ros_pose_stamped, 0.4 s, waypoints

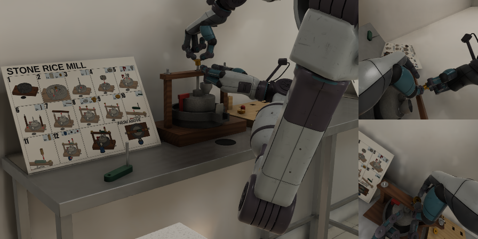R 742 -8 250, -3 5 -100, 99 10 -3, 10, tips 25 36 134, 27 75 136, 9 56 79. L 675 -2 230, 97 0 23, 0 -100 -1, 15, tips 21 -34 154, 23 -83 155, 9 -55 92. Base. Camera -373 957 419, 76 -60 -25, -62 -78 0
right_pose: {position: {x: 0.7417, y: -0.0081, z: 0.2499}, orientation: {x: -0.669, y: -0.742, z: -0.009, w: 0.030}}
right_gripper: {position: 0.0097}
right_thumb: {thumb_x: 0.0248, thumb_y: 0.0358, thumb_z: 0.1337}
right_index: {index_x: 0.0267, index_y: 0.0754, index_z: 0.1359}
right_middle: {middle_x: 0.0087, middle_y: 0.0563, middle_z: 0.0789}
left_pose: {position: {x: 0.6749, y: -0.0018, z: 0.2295}, orientation: {x: -0.621, y: 0.001, z: -0.784, w: 0.004}}
left_gripper: {position: 0.0148}
left_thumb: {thumb_x: 0.0214, thumb_y: -0.0336, thumb_z: 0.1536}
left_index: {index_x: 0.0228, index_y: -0.0829, index_z: 0.1548}
left_middle: {middle_x: 0.0090, middle_y: -0.0546, middle_z: 0.0922}
base: {forward: 0.0000, left: 0.0000, turn_left: 0.000}

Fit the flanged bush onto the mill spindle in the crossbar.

right_pose: {position: {x: 0.7423, y: -0.0072, z: 0.2486}, orientation: {x: -0.669, y: -0.743, z: -0.017, w: -0.013}}
right_gripper: {position: 0.0000}
right_thumb: {thumb_x: 0.0252, thumb_y: 0.0400, thumb_z: 0.1321}
right_index: {index_x: 0.0273, index_y: 0.0716, index_z: 0.1343}
right_middle: {middle_x: 0.0087, middle_y: 0.0564, middle_z: 0.0790}
left_pose: {position: {x: 0.6540, y: 0.0243, z: 0.2497}, orientation: {x: -0.512, y: 0.174, z: -0.841, w: -0.024}}
left_gripper: {position: 0.0152}
left_thumb: {thumb_x: 0.0215, thumb_y: -0.0337, thumb_z: 0.1536}
left_index: {index_x: 0.0222, index_y: -0.0826, index_z: 0.1553}
left_middle: {middle_x: 0.0089, middle_y: -0.0547, middle_z: 0.0923}
base: {forward: -0.0001, left: -0.0001, turn_left: 0.000}
